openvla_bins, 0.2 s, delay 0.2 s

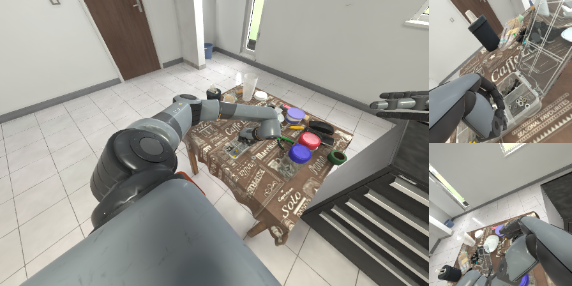R 389 -93 331, -60 -21 77, 79 -25 55, 96, tips 17 -13 122, 29 106 124, 6 107 125, -18 107 121. L 176 0 793, 1 63 78, 65 59 -48, 0, tips 17 -40 108, 24 -51 110, 6 -44 75, -13 -40 67. Camera 1397, 0 -63 -78

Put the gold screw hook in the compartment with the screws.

128 128 128 128 128 128 255 128 128 128 128 128 128 128 128 128 128 128 128 127 125 125 128 128 128 0 127 130 128 128 126 128 128 128 128 128 128 128
